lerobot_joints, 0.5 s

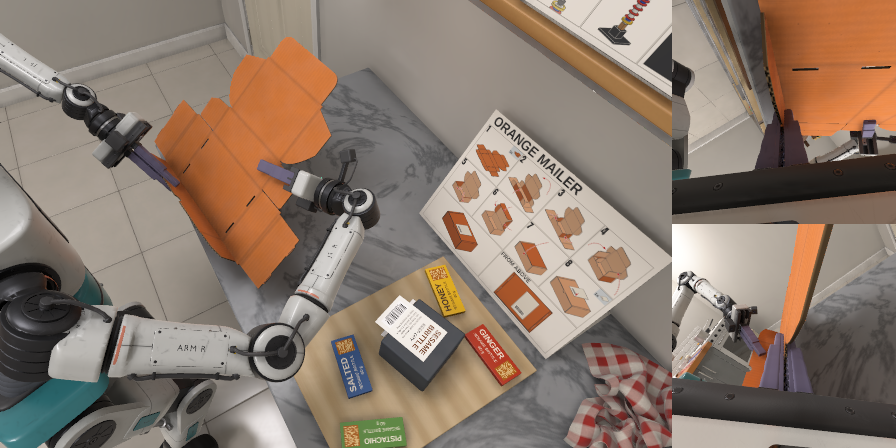R joints 54 41 -46 69 -45 80 -28, 529 -113 971, -8 97 -22, 62 -13 -78, 3. L joints 120 54 -147 126 -2 12 44, 386 65 898, 16 -81 -56, 86 -17 48, 3. Torso joints 315. Base. Camera 148 -666 1694, 42 39 -82, 67 -74 0
{"right_j1.pos": 53.9, "right_j2.pos": 40.6, "right_j3.pos": -46.1, "right_j4.pos": 69.1, "right_j5.pos": -45.4, "right_j6.pos": 79.8, "right_j7.pos": -28.5, "right_grip.pos": 2, "left_j1.pos": 120.0, "left_j2.pos": 53.9, "left_j3.pos": -147.0, "left_j4.pos": 126.1, "left_j5.pos": -1.8, "left_j6.pos": 11.7, "left_j7.pos": 43.8, "left_grip.pos": 2, "t1.pos": 314.9, "forward.pos": 0.0, "left.pos": 0.0, "turn_left.pos": 0.0}

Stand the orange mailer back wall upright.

{"right_j1.pos": 53.3, "right_j2.pos": 40.4, "right_j3.pos": -46.0, "right_j4.pos": 70.5, "right_j5.pos": -47.4, "right_j6.pos": 79.4, "right_j7.pos": -33.7, "right_grip.pos": 0, "left_j1.pos": 116.8, "left_j2.pos": 41.4, "left_j3.pos": -144.0, "left_j4.pos": 109.7, "left_j5.pos": -4.6, "left_j6.pos": 29.6, "left_j7.pos": 70.7, "left_grip.pos": 0, "t1.pos": 313.4, "forward.pos": 0.0, "left.pos": -0.1, "turn_left.pos": 0.0}
